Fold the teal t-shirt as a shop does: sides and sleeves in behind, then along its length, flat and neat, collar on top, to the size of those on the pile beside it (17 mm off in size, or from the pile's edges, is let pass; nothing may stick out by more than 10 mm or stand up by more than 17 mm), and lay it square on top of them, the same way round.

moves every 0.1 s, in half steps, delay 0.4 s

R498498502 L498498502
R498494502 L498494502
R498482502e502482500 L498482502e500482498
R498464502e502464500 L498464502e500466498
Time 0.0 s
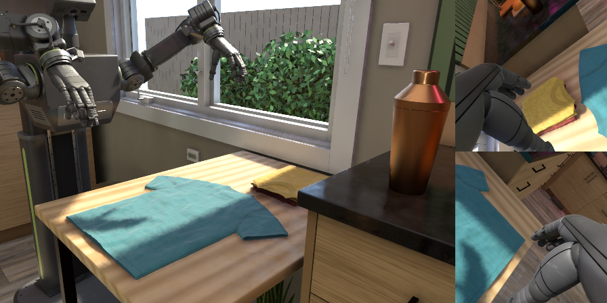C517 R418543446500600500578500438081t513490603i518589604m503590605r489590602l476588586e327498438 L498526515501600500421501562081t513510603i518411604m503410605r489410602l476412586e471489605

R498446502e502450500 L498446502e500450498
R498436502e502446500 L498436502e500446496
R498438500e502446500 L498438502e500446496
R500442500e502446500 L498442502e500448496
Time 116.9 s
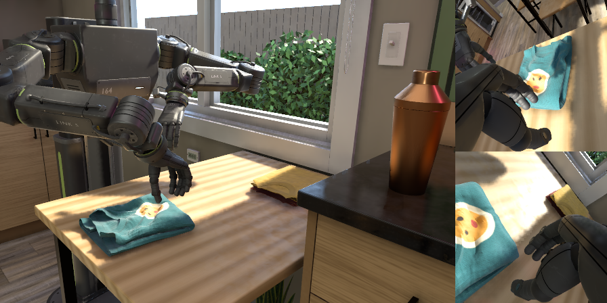C517 R467579427500600500553500585034t512516605i518563605m503563605r489563602l477565592e385526421 L458570489499600500521500598034t513484604i518437605m503437605r489437602l477435592e518529564

R506502522498510498500 L494512478496510498500
R508506524496512498500 L494516472496512498500
R508508528496514498500 L492520468494516498500
R510510532496516498500 L492524464494518498500
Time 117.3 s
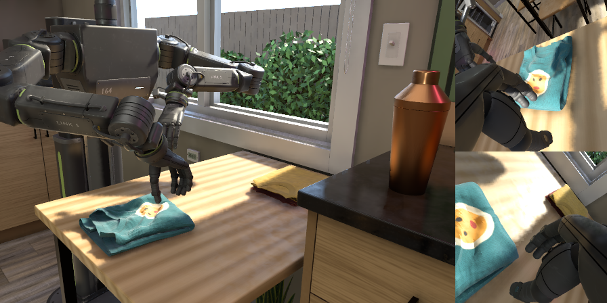C517 R468580428500600500554500584041t512513605i518566605m503567605r489567602l476568592e385526421 L458570488499600499522501598041t513487604i518434605m503434605r489434602l477432592e518529564

R510512534496518496500 L492528462494520498500
R510514534496518496500 L492532462494520498500
R510516532496518496500 L494534464492522496500
R508520530496520496500 L494536466492522496500
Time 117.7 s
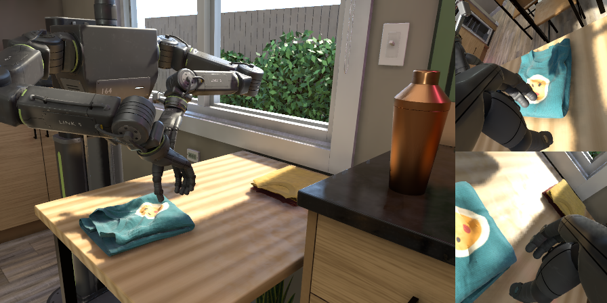C517 R469581432501600498559501581042t512512605i518566605m503567605r489567602l476568592e384526421 L457573483500600498529502596042t513488604i518433605m503433605r489433602l477431592e517531560

R508524530494520496500 L494538470492524496500
R508526526494522496500 L494540472492524498500
R506526522494520496500 L496540478492522498500
R506528518494520496500 L496540482492522498500
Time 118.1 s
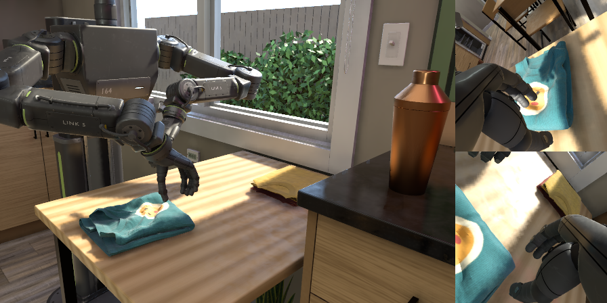C517 R471583437502600495568502574042t512512605i518566605m503567605r489567602l476568592e383527421 L456578476501600494541505591042t513488604i518433605m503433605r489433602l477431592e515533556

R504528516496518496500e504506502 L496538486494520498500
R502528514496518496500 L496538488494520498500
R502526510496516496500 L498534492494518498500e494500486
R500524508496514496500 L500532496494514498500e496500490
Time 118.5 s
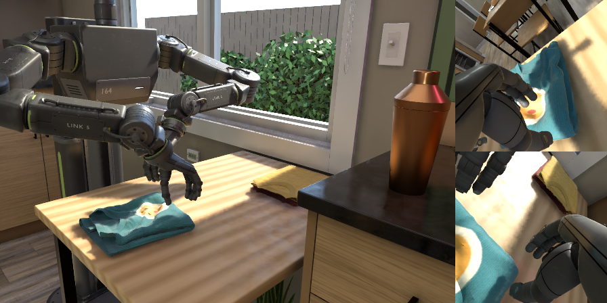C517 R472588441503600492576503564042t512512605i518566605m503567605r489567602l476568592e382529421 L455585470502599490554508584042t513488604i518433605m503433605r489433602l477431592e513535552

R500520506496510498500 L500526498496512498500
R500518506498508498500 L500520500496510498500
R500512504498506498500 L498514502498508498500
R500508502 L498510502
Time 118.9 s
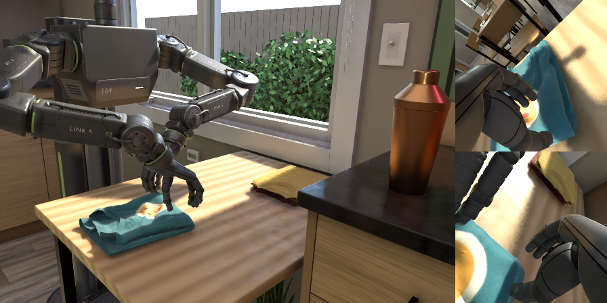C517 R473593443504599489583503556042t512512605i518566605m503567605r489567602l476568592e382530421 L455592468502599486564510577042t513488604i518433605m503433605r489433602l477431592e512536550

hold
R498502502500502500500
hold
hold
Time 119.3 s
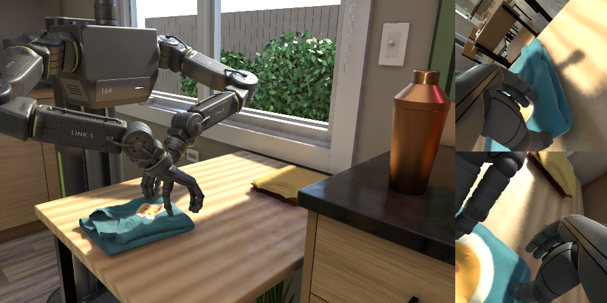C517 R473597443505599487586502551042t512512605i518566605m503567605r489567602l476568592e382531422 L455596467502599484569510572042t513488604i518433605m503433605r489433602l477431592e512536549

R500498502
hold
L500500504
R500500502 L500502504498502500500
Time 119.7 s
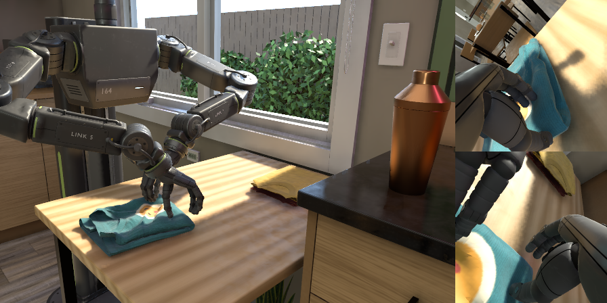C517 R473597443505599487587502550042t512512605i518566605m503567605r489567602l476568592e382532422 L455597467502599484569510572042t513488604i518433605m503433605r489433602l477431592e511536549

R500504502 L500506504
R500508504 L500508504
R500512504 L502512504
R502514504498500500500 L502514504
R502514504 L502514504
R502514504 L500514504
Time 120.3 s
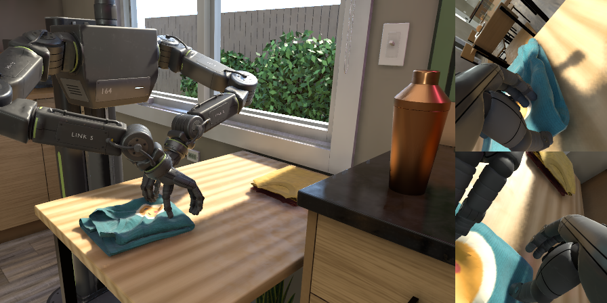C517 R473598443505599487587502550042t512512605i518566605m503567605r489567602l476568592e382532422 L455598467502599483570511571042t513488604i518433605m503433605r489433602l477431592e511537549

R502514504 L500514504
R502512504 L500512504
R500508504 L502508504
R500504504 L502506504
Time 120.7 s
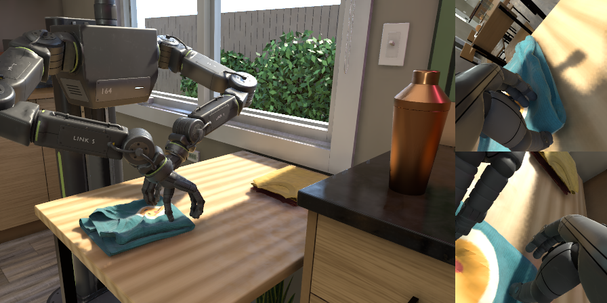C517 R474600444505599486587503550042t512512605i518566605m503567605r489567602l476568592e383533422 L456600467502599483570511571042t513488604i518433605m503433605r489433602l477431592e511538550

R500502502
hold
hold
Li499501500
